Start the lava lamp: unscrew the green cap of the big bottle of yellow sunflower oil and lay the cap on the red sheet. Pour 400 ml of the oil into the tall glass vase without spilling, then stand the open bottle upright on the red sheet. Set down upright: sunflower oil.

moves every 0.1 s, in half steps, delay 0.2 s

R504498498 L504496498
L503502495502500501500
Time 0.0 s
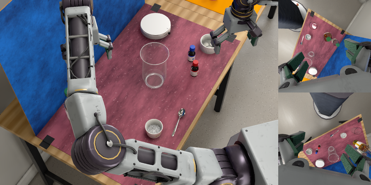C556 R572761474500600500403500474112e671718471 L456757458500600499403500474112e474724362

L501512491506500501500
L501526484512500503500
L500536477518500504500
L500540477518500504500
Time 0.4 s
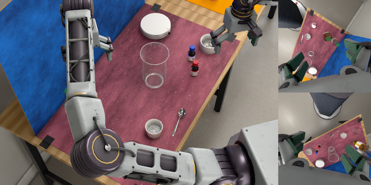C556 R572761474501600500403500474112e671718471 L456758458500600501403500474112e474726360

L501528484512500503500
L502516489508500503500
L504508493505500503500
L504508493503500502500
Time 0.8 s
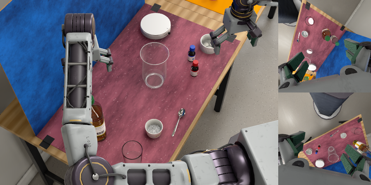C556 R572761473501600500403501474112e671719471 L456766454497599513403500474112e468740351

L503508492504500500500
L502508489504500500500
L501508491504500500500
L501508491503500502500
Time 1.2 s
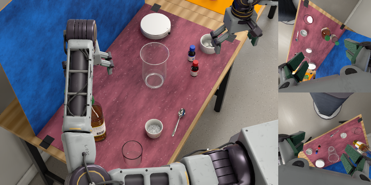C556 R572761474500600500403500474112e671719471 L456769453496598517403500474112e466748349

L502510489503500502500e485566512
L502510489505500503500
L504510493506500501500
L507508497504502500500
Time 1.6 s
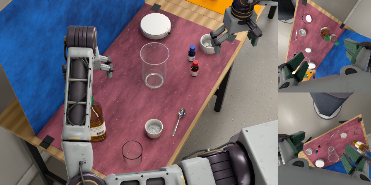C556 R572761473501600500403500474112e671718471 L455771452494598520403500474112e463759350

Re494502501 L508510495503502502500e499536509
L507510493503500502500e502522497
L504510490503500502500e503522492
L500516488508500503500e505550496
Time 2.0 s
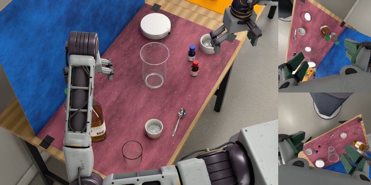C556 R572761474501600500403500474112e671719471 L456774451494597525403500475112e462775355

L499528483514500504500e511580497
L500540481517500503500e518596490
L500538481518500504500e525586483
R504496498 L503540480518500504500e530582474
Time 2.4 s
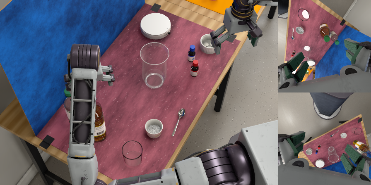C556 R572761474501600500403500474112e671719471 L455779449492594532403500474112e463787354

L503550480522500507500e541584460
L502562482524500508500e552584447
L502568485526500507500e562578430
L502572489526500507500e569566420
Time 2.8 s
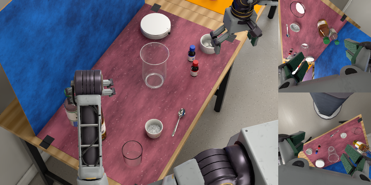C556 R572761474501600500403500474112e671719471 L455790445488588546403500474112e470806349

L501574494528500508500e575552417
L502576497529500506500e580538413
L503580499529500506500e582524410
L503582502531500507500e586522422
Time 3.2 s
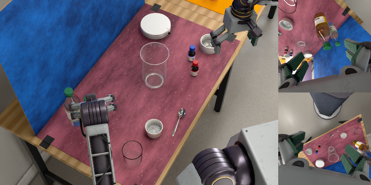C556 R572761474501600500403500474112e671719471 L455806443483576562403500474112e485821333

L503584502532500508500e597538443
L502588501532500508500e607550465
L501592503534500507500
L502592504535500508500
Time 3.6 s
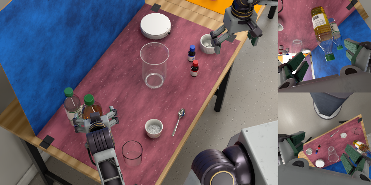C556 R572761474501600500403500474112e671719471 L455822443480563575403500474112e504827316

L503584502531500507500
L502568501525500506500
L503548502517500503500
L504526500511500502500
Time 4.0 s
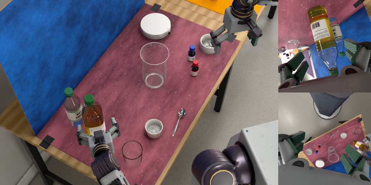C556 R572761474501600500403500474112e671719471 L454843443476541588403499474112e525836313

L503510499
L503502499503500499500
hold
hold
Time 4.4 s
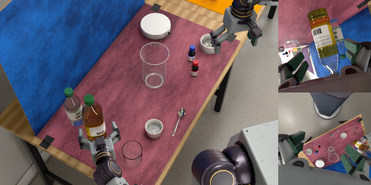C556 R572761474501600500403500474112e671719471 L454849443476534591403500474112e530837313

hold
hold
L504494498
L504492498
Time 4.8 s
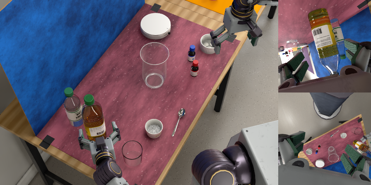C556 R572761474501600500403500474112e671719471 L455849443476534591403500474112e530838313

hold
hold
hold
L500500504
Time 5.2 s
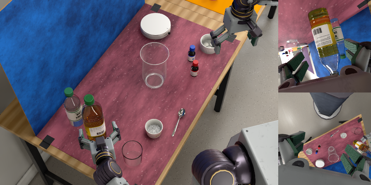C556 R572761474501600500403500474112e671719471 L455848443476534591403500474112e531838313

L496504510
L489512521500498500500
L484516533500496500500
L484520544
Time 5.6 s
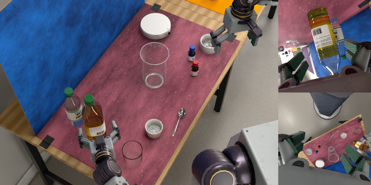C556 R572761474501600500403500474112e671719471 L454850445476534591403500474112e530838313

L483520550
L485518550499498502500
L489512545
L493506531
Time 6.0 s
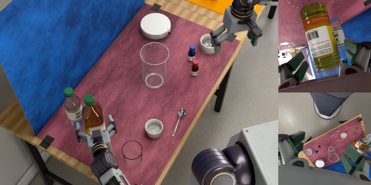C556 R572761474501600500403500474112e671719471 L450855455475534591404500473112e524842321

L496502518
L500502507
hold
hold
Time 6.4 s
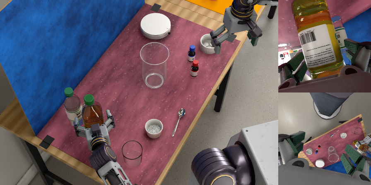C556 R572761474501600500403500474112e671718471 L448857461474534590404500472112e521845327

L501496498500500500460
hold
hold
L503496499
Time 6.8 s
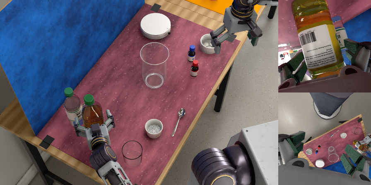C556 R572761474501600500403500474112e671718471 L448857461474534590404500472111e521845328

hold
hold
hold
hold
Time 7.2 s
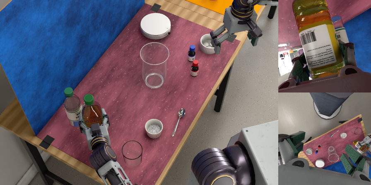C556 R572761474501600500403500474112e671719471 L448857461474534590404500472076e521845328

Re497508505
Re493522515
Re491532522
Re490536524
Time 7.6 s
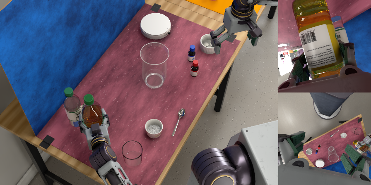C556 R572761474501600500403501474112e671719472 L448857461474534590404500472076e521845328

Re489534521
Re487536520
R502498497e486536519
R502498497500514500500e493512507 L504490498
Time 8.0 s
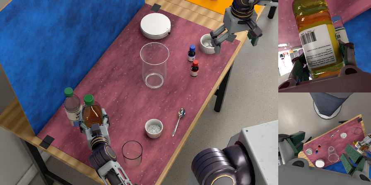C556 R572761474500600500403500474112e670726476 L448857461474534590404500472076e521845328

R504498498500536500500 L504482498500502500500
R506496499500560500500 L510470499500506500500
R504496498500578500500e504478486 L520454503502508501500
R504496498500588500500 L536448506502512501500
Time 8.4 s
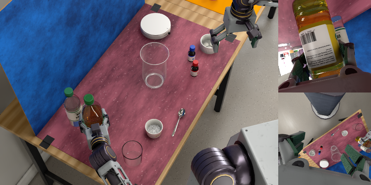C556 R572761474501600500400501492112e669728478 L448856461475535590404500473076e521844328

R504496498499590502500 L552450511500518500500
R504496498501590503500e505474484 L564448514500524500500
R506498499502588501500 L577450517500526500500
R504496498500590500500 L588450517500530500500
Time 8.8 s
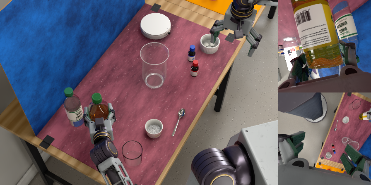C556 R572761474500600499415500552112e670724475 L456847463484534593401500483079e517842326

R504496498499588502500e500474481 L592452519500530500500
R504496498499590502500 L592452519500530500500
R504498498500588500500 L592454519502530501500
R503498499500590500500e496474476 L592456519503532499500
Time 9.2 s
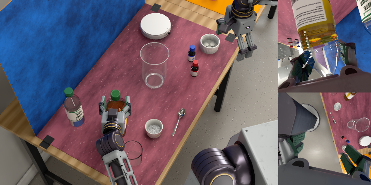C556 R572761474500600500465500594112e672718471 L473838468504535594400500504079e512839324

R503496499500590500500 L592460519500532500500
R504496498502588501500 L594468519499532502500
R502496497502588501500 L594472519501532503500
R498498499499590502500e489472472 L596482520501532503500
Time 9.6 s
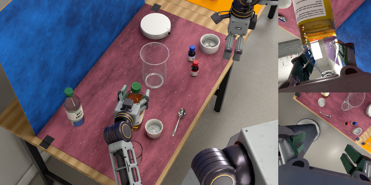C556 R572761474500600500530500595112e672712466 L493831473525534591404501527076e506837327

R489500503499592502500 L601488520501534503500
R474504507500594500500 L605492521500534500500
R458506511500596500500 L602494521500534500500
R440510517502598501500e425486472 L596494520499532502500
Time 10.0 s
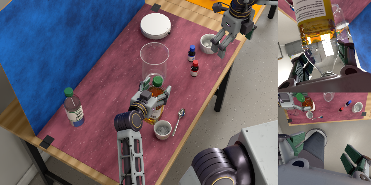C556 R570761474500600500578500563112e670706460 L511828477543534583411500546076e499836334

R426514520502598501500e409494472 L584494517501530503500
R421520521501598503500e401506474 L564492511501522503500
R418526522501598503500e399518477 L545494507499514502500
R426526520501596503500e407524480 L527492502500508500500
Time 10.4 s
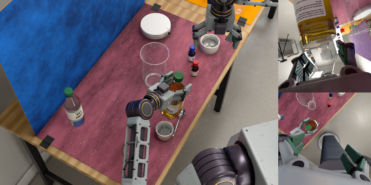C556 R556764478501600500599499487112e656703454 L532828483563534570426500567076e494836345

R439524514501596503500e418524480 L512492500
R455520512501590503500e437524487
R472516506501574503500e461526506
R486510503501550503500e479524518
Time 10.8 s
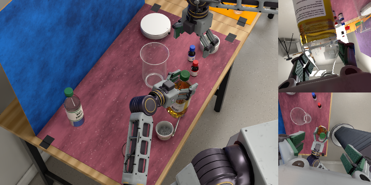C556 R540770483501600500567499425112e637707448 L537828484567534566430500571076e492837350

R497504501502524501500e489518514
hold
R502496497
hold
